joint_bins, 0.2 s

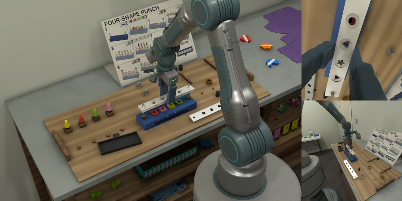R joints 11 22 119 0 34 89, 503 -88 103, 8 -1 -100, 98 -17 8, 33. Torso joints 191. Base. Camera -482 761 1174, 60 -47 -65, -64 -77 -4

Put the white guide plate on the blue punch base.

128 134 130 128 119 128 67 128 128 128 128
